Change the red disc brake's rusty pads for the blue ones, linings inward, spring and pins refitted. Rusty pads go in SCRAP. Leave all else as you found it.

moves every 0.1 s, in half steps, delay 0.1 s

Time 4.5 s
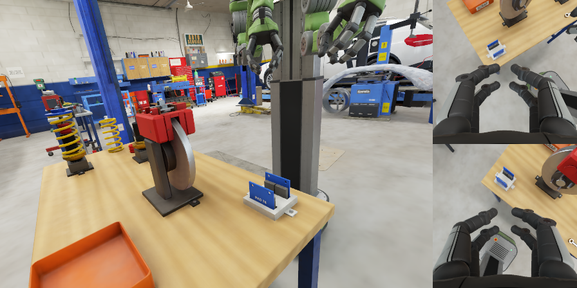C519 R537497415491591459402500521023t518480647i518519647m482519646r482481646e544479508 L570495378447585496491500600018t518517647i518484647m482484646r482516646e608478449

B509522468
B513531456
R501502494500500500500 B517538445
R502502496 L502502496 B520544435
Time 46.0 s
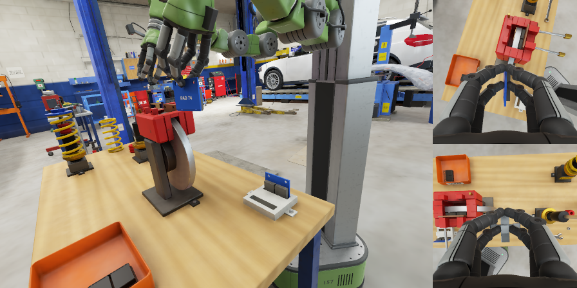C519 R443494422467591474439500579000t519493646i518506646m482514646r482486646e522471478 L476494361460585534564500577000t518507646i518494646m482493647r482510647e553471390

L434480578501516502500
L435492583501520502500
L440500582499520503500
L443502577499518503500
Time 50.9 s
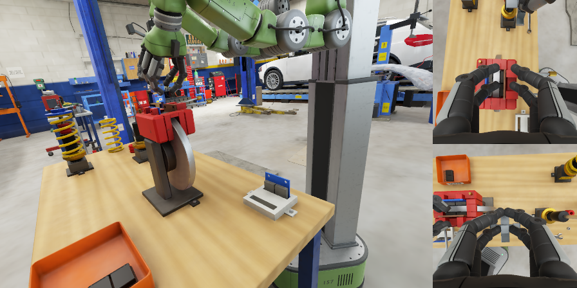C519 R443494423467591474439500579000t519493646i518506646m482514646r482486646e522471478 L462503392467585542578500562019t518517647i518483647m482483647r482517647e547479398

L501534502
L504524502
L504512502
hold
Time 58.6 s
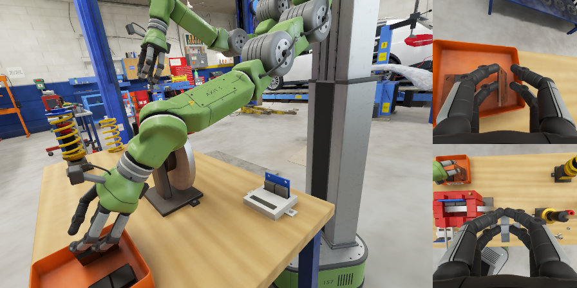C519 R443494423467591474439500579000t519493646i518506646m482514646r482486646e522470478 L430562324432571482448471580018t518517647i518483647m482482647r482517646e531491379

L505450504500502500500
L521434510497510499500
L544432519494518499500m500501500
L566454530493528497500
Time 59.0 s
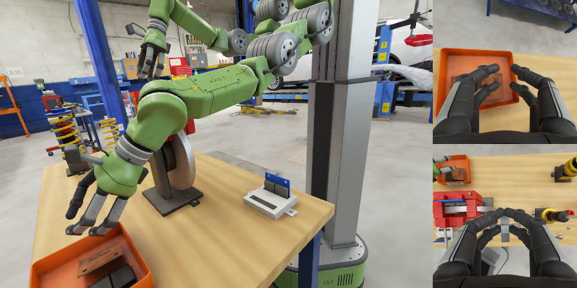C519 R443494422467591474439500579000t519493646i518506646m482514646r482486646e522470478 L433553325431571484451472583018t518517647i518483647m482482647r482517646e535491381

L581482537493534497500
L587500540493538497500
L589504539491538497500
L588502537491538497500
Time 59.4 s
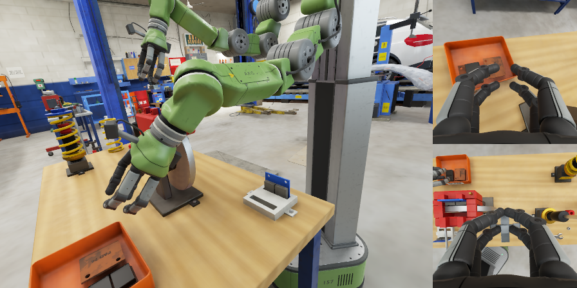C519 R443494423467591474439500579000t519493646i518506646m482514646r482486646e522470478 L449549333430572496472478593018t518517647i518483647m482483647r482517646e548496387

L589504539492540496500
L587502540492540496500
L587502540492540496500
L587502540492540496500
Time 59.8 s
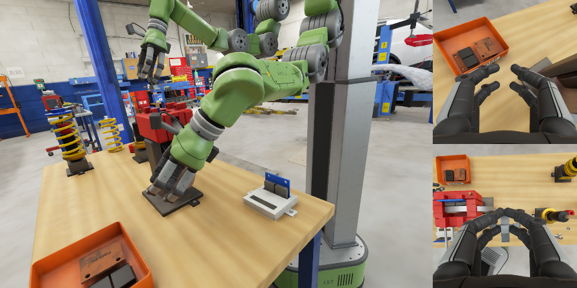C519 R443494423467591474439500579000t519493646i518506646m482514646r482486646e522470478 L467549340433574509497485599018t518517647i518483647m482483647r482517646e558499392

L589502539492540496500
L587502540492540496500
L587502540492538496500
L587502540492540496500
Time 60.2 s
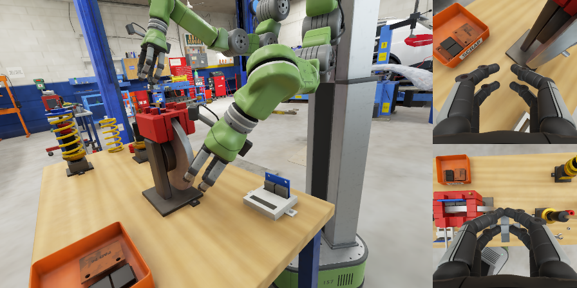C519 R443494422467591474439500579000t519493646i518506646m482514646r482486646e522470478 L485550348440577522524491597018t518517647i518483647m482483647r482517646e566500398

L588504542492540496500
L587504540492540496500
L587502540492540496500
L587502540492540496500
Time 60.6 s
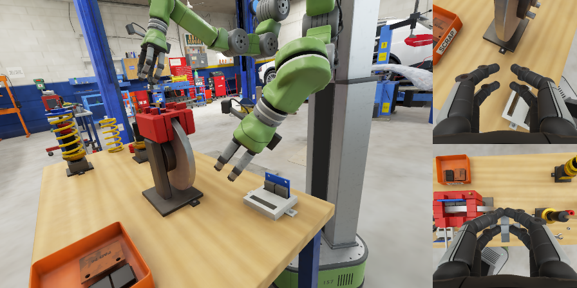C519 R443494423467591474439500579000t519493646i518506646m482514646r482486646e522470478 L505551358450580533552497586018t518517647i518483647m482483647r482517646e573499405

L587502540492538496500
L586502541492538496500
L582502539493536497500
L565504531495530496500
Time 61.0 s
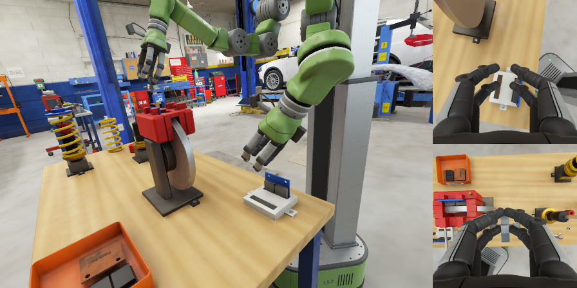C519 R443494423467591474439500579000t519493646i518506646m482514646r482486646e522470478 L521551364460583539570500572018t518517647i518483647m482483647r482517646e576497410

L547502524498522497500
L525500512499512498500
hold
L502500503
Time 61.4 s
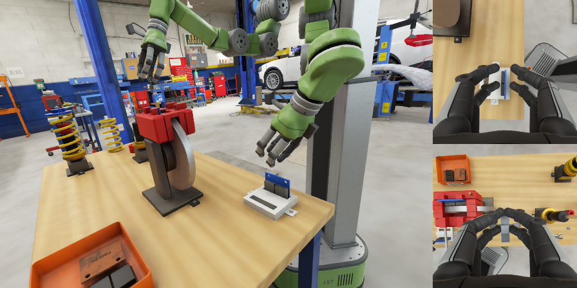C519 R443494423467591474439500579000t519493646i518506646m482514646r482486646e522470478 L529551368466585542578500562018t518517647i518483647m482483647r482517646e577496414

hold
L502502503
L504520502
L504540502499502498500
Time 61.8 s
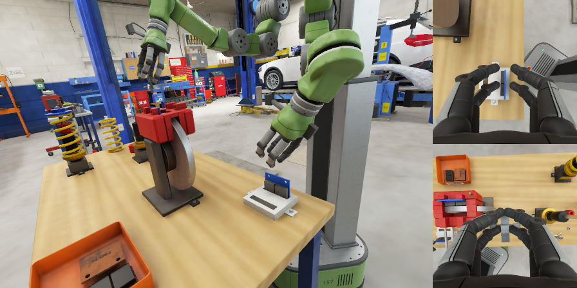C519 R443494423467591474439500579000t519493646i518506646m482514646r482486646e522470478 L529552368467585542578500562018t518517647i518483647m482483647r482517646e578496414

L504546502
L501540502
L501530502
L501524502
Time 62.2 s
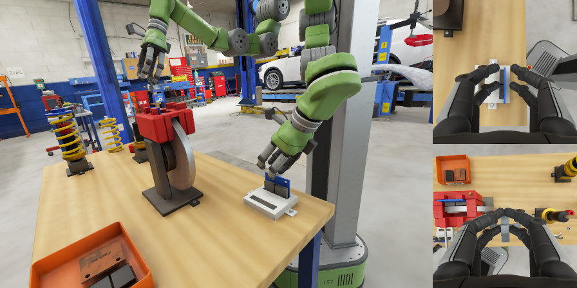C519 R443494422467591474439500579000t519493646i518506646m482514646r482486646e522470478 L529562368468585542579499561018t518517647i518483647m482483647r482517646e577500414

hold
L502504503
hold
Lt500497500i500503500m500503500r500498500
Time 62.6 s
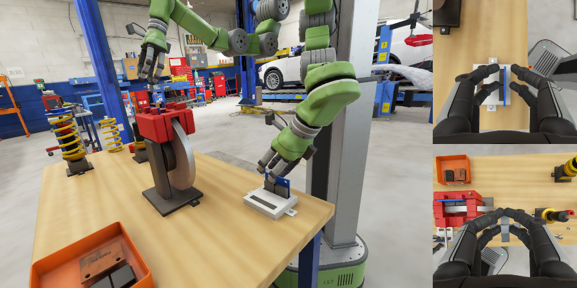C519 R443494423467591474439500579000t519493646i518506646m482514646r482486646e522470478 L529564369468585542579500561018t518517647i518483647m482483647r482517646e577501414

Lt500495500i500505500m500506500r500496500
Lt500495500i500505500
Lt500495500i500505500m500506500r500496500
Lt500495500i500505500m500506500r500496500
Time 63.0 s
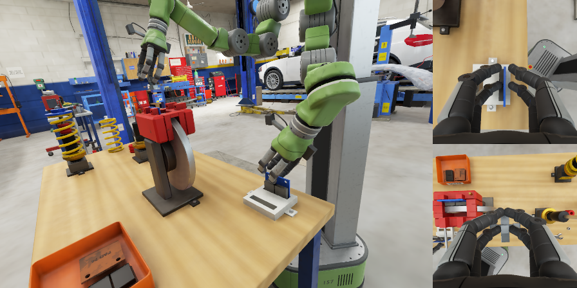C519 R443494422467591474439500579000t519493646i518506646m482514646r482486646e522470478 L529564369468585542579500561009t518512647i518487647m482488647r482514646e577501414

Lt500495500i500505500m500506500r500496500
Lt500495500i500505500m500506499r500496500
Lt500496500i500505500r500495500
Lt500496498i500506497m500507496r500494497
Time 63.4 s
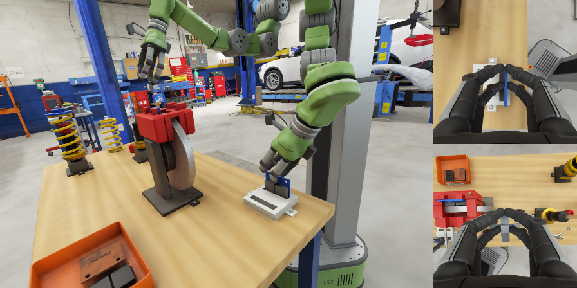C519 R443494423467591474439500579000t519493646i518506646m482514646r482486646e522470478 L529564369468585542579500561000t518506647i518492647m482493647r482511647e577501414

Lt500486491i500521487m500523487r500478488
Lt500491495i500514492m500516492r500486493
Lt500499499i500503499m500505498r500497499
L503496501i500502499r500497499
L503488501t500499499i500502499
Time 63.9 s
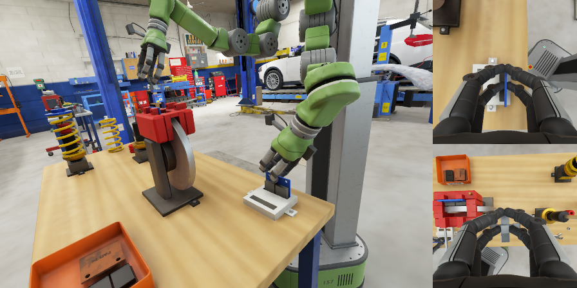C519 R443494422467591474439500579000t519493646i518506646m482514646r482486646e522470478 L529564368468585542579500561000t518506646i518494646m482494647r482510646e577501414

L501478502
L501464502
L502458503
L501460502
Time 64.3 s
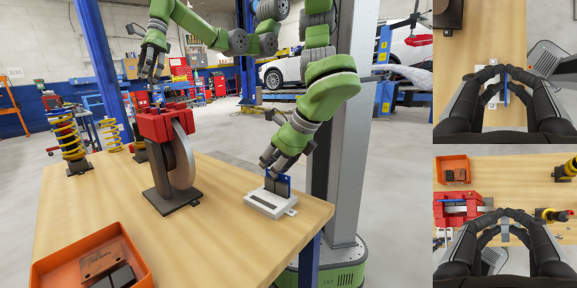C519 R443494422467591474439500579000t519493646i518506646m482514646r482486646e522470478 L529560368468585542579500561000t518506646i518493646m482494647r482510647e577499414

L501468502
L501480502
hold
hold
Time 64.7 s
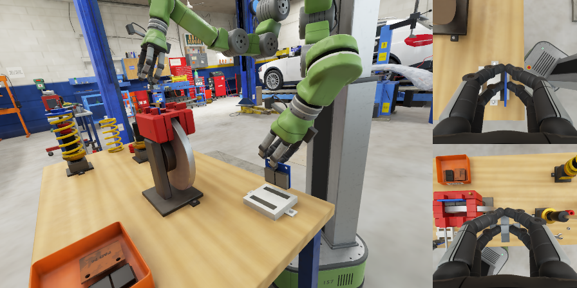C519 R443494423467591474439500579000t519493646i518506646m482514646r482486646e522470478 L529554369468585542579500562000t518506646i518493646m482494647r482510647e578496414

hold
L487480495500496500500
L468460488500492500500
L448440480500490500500
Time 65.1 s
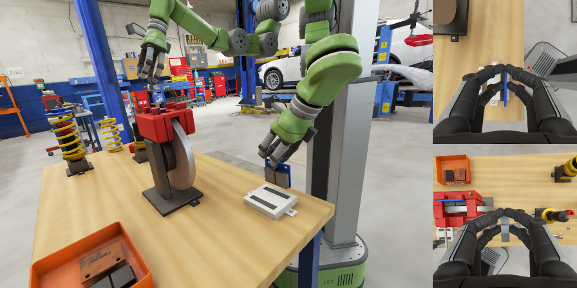C519 R443494422467591474439500579000t519493646i518506646m482514646r482486646e522470478 L528553368467585542578500562000t518506646i518493646m482494647r482510647e577496414

L437428475500488500500
L430418475499488503500t500497499i500504499
L429414478499488503500
L432412481501488502500
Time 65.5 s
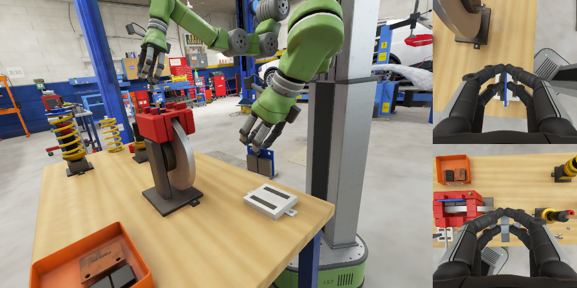C519 R443494422467591474439500579000t519493646i518506646m482514646r482486646e522470478 L515539363464585539573500568000t518506646i518493646m482494647r482510647e574490407

L432408485500488500500
L436408490498490501500
L438406494498492501500
L438406494501492502500
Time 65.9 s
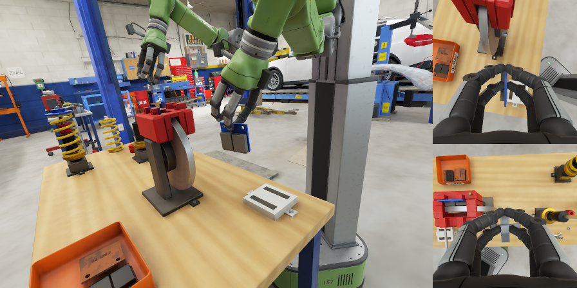C519 R443494422467591474439500579000t519493646i518506646m482514646r482486646e522470478 L499519359461585535567500574000t518506646i518493646m482494647r482510647e566481398

L436406495501492502500t500498499i500503498
L435408500500492500500
L433412512
L431428537498502501500
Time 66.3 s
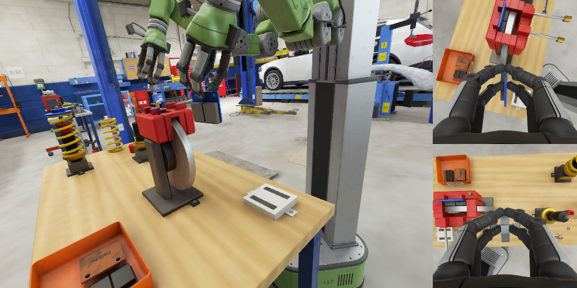C519 R443494422467591474439500579000t519493646i518506646m482514646r482486646e522470478 L487502358459585534563499577000t518506646i518493646m482494647r482510647e559476392

L431448561499510503500i500503499
L436472584499514503500
L443490594501518502500
L450502597500520500500i500504499
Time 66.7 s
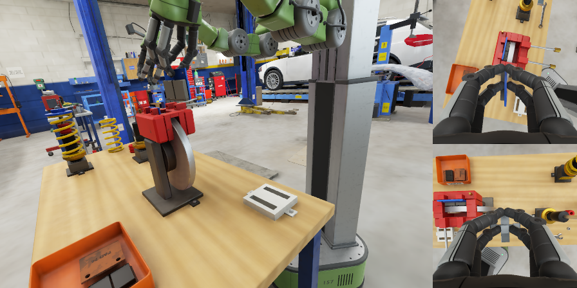C519 R443494422467591474439500579000t519493646i518506646m482514646r482486646e522470478 L472491369461585536567500574000t518506646i518493646m482494647r482510647e550471391

L453502592500520500500
L464502572501516502500
L476500550501510502500
L489498527
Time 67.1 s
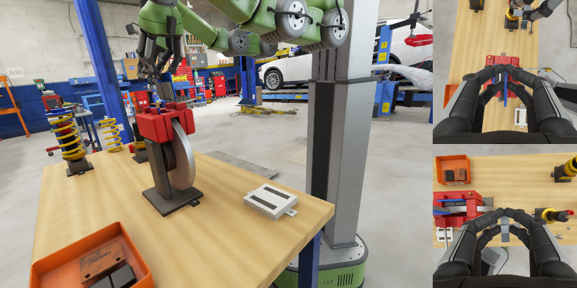C519 R443494423467591474439500579000t519493646i518506646m482514646r482486646e522470478 L462492387467585541577499564000t518506646i518493646m482494647r482510647e545471396

L500498510
hold
hold
L501514502498502501500
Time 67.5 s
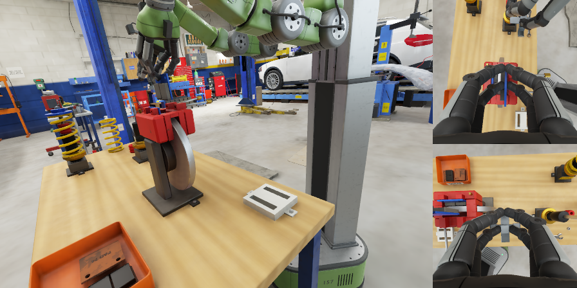C519 R443494422467591474439500579000t519493646i518506646m482514646r482486646e522470478 L460492390467585542578500563000t518506646i518493646m482494647r482510647e544471397

L501530502
L507530507
L515518512
L514514510
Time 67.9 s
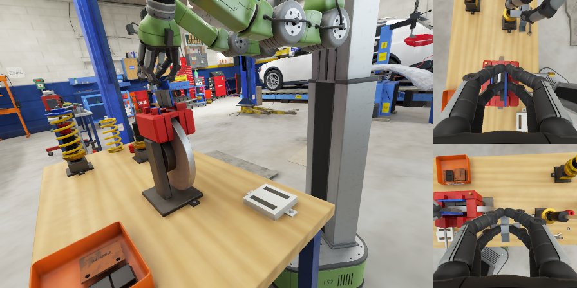C519 R443494422467591474439500579000t519493646i518506646m482514646r482486646e522470478 L461497390467585541578500562000t518506646i518493646m482494647r482510647e545474397

L510520508
L505530504
L502536503
L501540502
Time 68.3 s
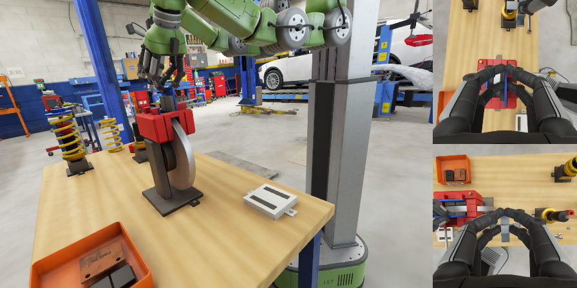C519 R443494423467591474439500579000t519493646i518506646m482514646r482486646e522470478 L462502392467585541578500562000t518506646i518494646m482494647r482510647e547477398

L501540502
L502530503
L504520502
L504508502t500501500i500500499m500501499r500498499
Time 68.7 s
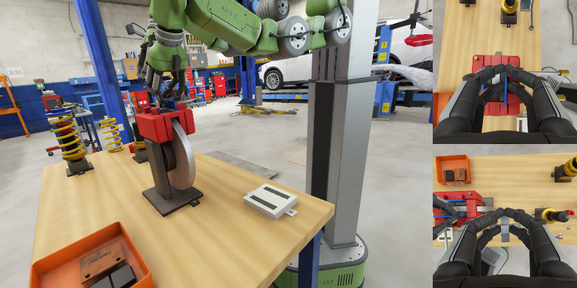C519 R443494422467591474439500579000t519493646i518506646m482514646r482486646e522470478 L462510392467585541578500562000t518506646i518493646m482494647r482510647e548482399

Lt500506500i500494500m500494499r500503499
Lt500510501i500490501m500490500r500506500
Lm500490500r500506500
hold
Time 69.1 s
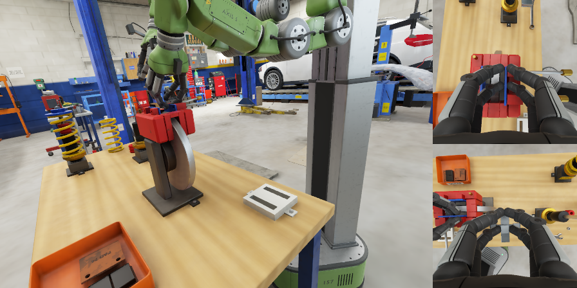C519 R443494423467591474439500579000t519493646i518506646m482514646r482486646e522470478 L462511392467585541578500562007t518512646i518489646m482490646r482513646e549483399

Li500497500m500497500
hold
L502496503
Re497496499 L502478503e489502495
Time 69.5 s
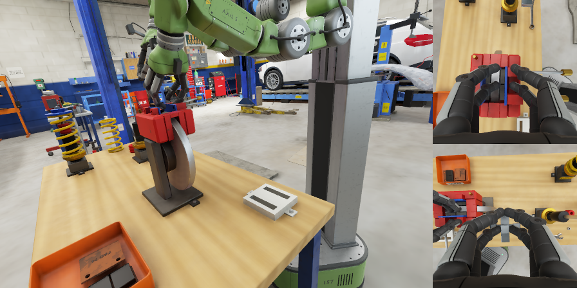C519 R443494422467591474439500579000t519493646i518506646m482514646r482486646e522470478 L462511392467585541578500562018t518517647i518483647m482483646r482517646e548483399

L503458501t500502500i500498500m500498500r500502500
L506438491t500508500i500492500m500492500r500508500
L514432478500496500500t500513500i500487500m500487500r500513500e494466487
L527446450500490500500t500517500i500483500m500483500r500517500e502478482
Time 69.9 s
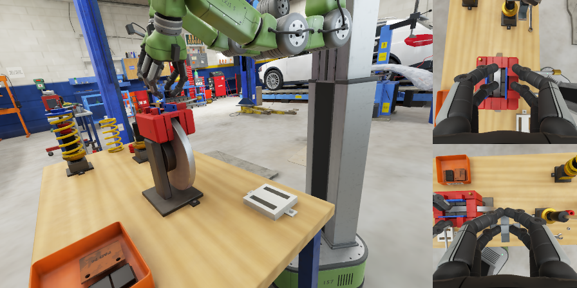C519 R443494423467591474439500579000t519493646i518506646m482514646r482486646e522469478 L463502390467585541578500562027t518521647i518479647m482479646r482521646e547480398

R504498499 L537464427500484500500t500518500i500482500m500481500r500519500e509490474
R511500481 L544476415500482500500t500518500i500481500m500481500r500519500e513494472
R518502459 L544478412500482500500t500518500i500481500m500481500r500519500e511492471
R527504436 L544476412500482500500t500518500i500481500m500481500r500519500e510486469
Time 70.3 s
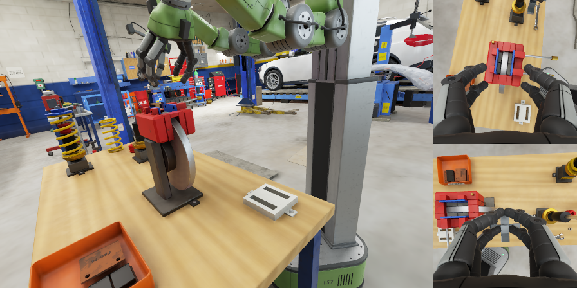C519 R444495420467591474439500579000t519493646i518506646m482514646r482486646e522469477 L470495375462585537571501571070t518544647i518458647m482458647r482542647e549477393

R534506419 L543476413500482500500t500518500i500481500m500481500r500519500e509486467
R539506408 L542478419500482500500t500517500i500481500m500481500r500519500e506488467
R538504407498498501500 L539480425499484498500t500516499i500483499m500483499r500517499e505488468
R538504409 L530484444497488499500t500511499i500489499e505488475
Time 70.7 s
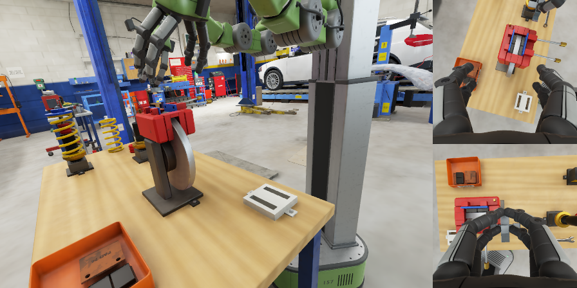C519 R450496402467591475439500579000t519493646i518506646m482514646r482486646e524467469 L478491356457584533561500579117t518566647i518434647m482434647r482566647e551474387

R535504416 L520488462497492499500t500506499
R528502438 L512492482t500501500
R518500459 L505496497500498500500
R511500481
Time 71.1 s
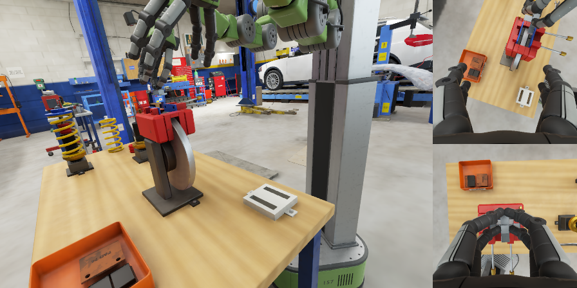C519 R456497386467591474438500579000t519493646i518506646m482514646r482486646e526463459 L482489349456585530557501582126t518574646i518426646m482426646r482574646e552472383

hold
hold
hold
hold
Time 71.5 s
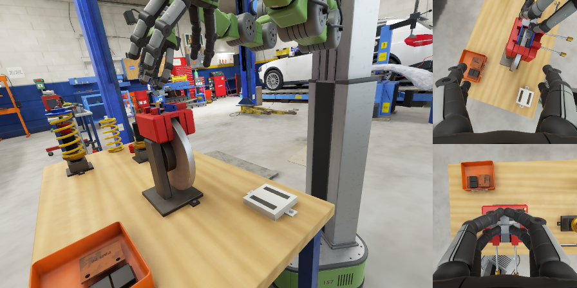C519 R457498384467590474438500579000t519493646i518506646m482514646r482486646e526462458 L481489349456585530557501582126t518574647i518426646m482426646r482574646e552472383

L504498502
R502496503
hold
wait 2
R504516502
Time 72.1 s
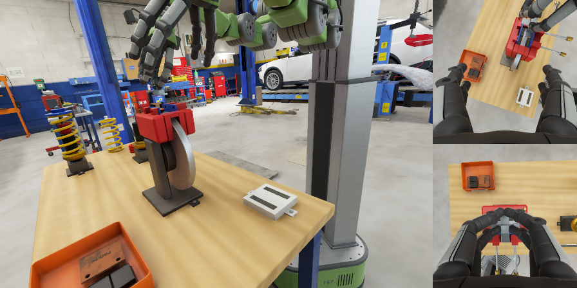C519 R457497384467590473438500579000t519493646i518506646m482514646r482486646e526462458 L482489349456585530557501582126t518574647i518426646m482426646r482574646e553472383

R504532502
R504540502
R501532502500502500500
R502526503
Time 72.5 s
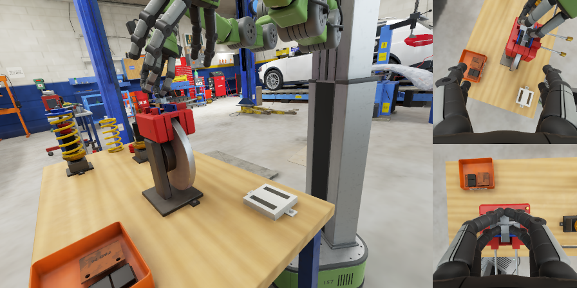C519 R457504384467591474438500579000t519493646i518506646m482514646r482486646e527465458 L482489349456585530557501582126t518574647i518426646m482426646r482574646e553472383

R502518503
R502512503t500499499i500501499m500498499r500502499
Rt500493500i500508500m500502500r500498500
Rt500489500i500513500m500505500r500495500
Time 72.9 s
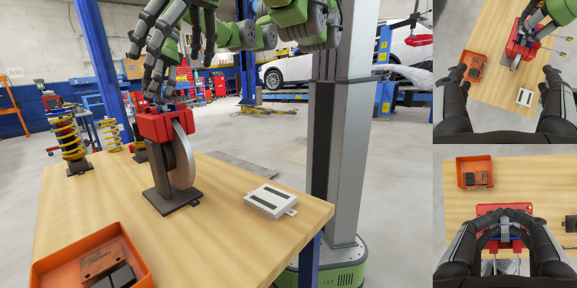C519 R457508384467591474439500579000t519492646i518506646m482514646r482485646e527467458 L482489349456585530557501582126t518574647i518426646m482426646r482574646e553472383

Rt500490501i500512501m500505500
hold
hold
hold
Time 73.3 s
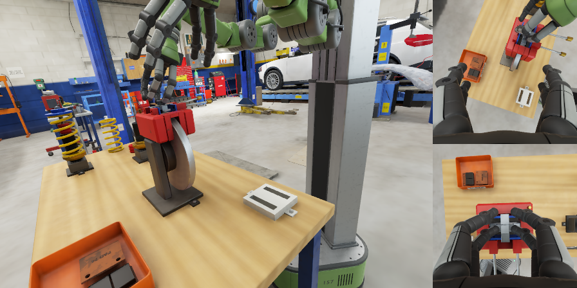C519 R457507384467591474439500579021t519481647i518519646m482519646r482481646e527467458 L482489349456585530557501582126t518574647i518426646m482426646r482574646e553472383

R504494502
R504478502
R506460506t500503500i500497500m500498500r500502500
R519452521t500506500i500495500m500495500r500505500
R539458539
